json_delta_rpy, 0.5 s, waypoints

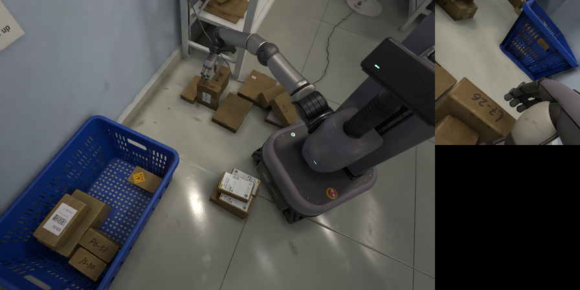R 265 -628 213, -2 9 -100, 84 54 3, 66, tips 13 0 104, 17 78 105, 4 78 105, -10 79 102. Base. Camera 666 132 1104, -26 -37 -89, -91 41 10

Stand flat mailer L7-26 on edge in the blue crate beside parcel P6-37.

{"arm": {"position": {"x": 8.7, "y": 23.2, "z": -2.0}, "rotation": {"roll": -2.9, "pitch": -1.4, "yaw": 4.6}, "grip": 0.81, "thumb": {"thumb_x": -0.1, "thumb_y": 0.3, "thumb_z": -0.2}, "index": {"index_x": 0.1, "index_y": 0.7, "index_z": 0.1}, "middle": {"middle_x": 0.0, "middle_y": 0.3, "middle_z": 0.0}, "ring": {"ring_x": 0.0, "ring_y": -0.2, "ring_z": 0.0}}, "base": {"forward": 0.1, "left": -0.1, "turn_left": 0.0}}
